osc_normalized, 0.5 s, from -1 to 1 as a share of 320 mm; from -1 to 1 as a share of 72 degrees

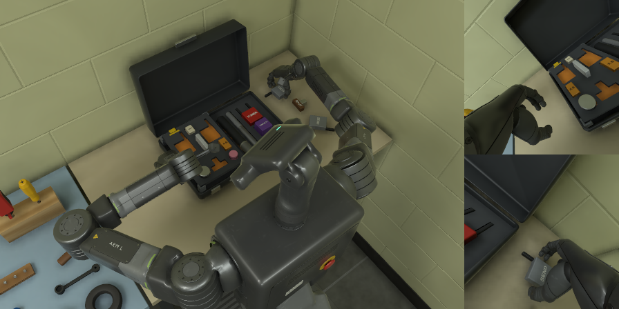R 579 -507 27, -1 0 -100, 100 4 -1, 66, tips 15 7 124, 24 88 126, 6 87 125, -9 40 66, -21 39 60. L 405 56 152, 0 0 -100, -100 -1 0, 38, tips 15 -20 124, 24 -73 125, 7 -73 125, -10 -40 65, -21 -39 60. Base. Camera -258 328 1268, 46 -33 -82, -59 -81 0

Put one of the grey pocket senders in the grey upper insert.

[0.002, 0.002, -0.011, 0.002, -0.008, 0.000, -0.05, 0.001, 0.023, 0.000, 0.000, -0.018, 0.000, 0.000, -0.028, 0.000, 0.000, 0.000, 0.000, 0.000, 0.000, 0.000, 0.000, 0.000, 0.000, 0.000, 0.000, 0.000, 0.22, 0.000, 0.000, 0.000, 0.000, 0.000, 0.000, 0.000, 0.000, 0.000, 0.000, 0.000, 0.000, 0.000, 0.000, 0.000, 0.000, 0.000, 0.000]
